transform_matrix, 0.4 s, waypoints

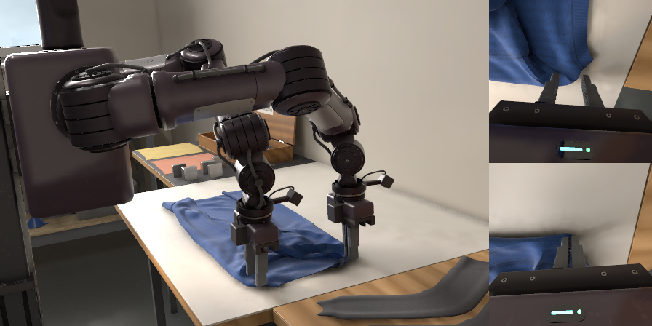R 569 -102 838, 0 0 -100, 0 -100 0, 3. L 344 -116 848, 0 13 -99, 0 -99 -13, 36. Base. Camera -34 -1067 1307, 35 91 -22, 92 -38 -8
right matrix: 1.000 -0.002 0.003 0.569 -0.002 -1.000 0.001 -0.102 0.003 -0.001 -1.000 0.838; gripper: 0.003
left matrix: 1.000 0.001 -0.004 0.344 0.001 -0.992 0.127 -0.116 -0.003 -0.127 -0.992 0.848; gripper: 0.036
base: 0.000 0.000 0.000

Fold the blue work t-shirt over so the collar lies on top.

right matrix: 1.000 -0.002 0.002 0.569 -0.002 -1.000 0.000 -0.102 0.002 0.000 -1.000 0.837; gripper: 0.005
left matrix: 1.000 0.001 -0.001 0.344 0.001 -0.991 0.133 -0.116 -0.001 -0.133 -0.991 0.838
base: 0.000 0.000 -0.001
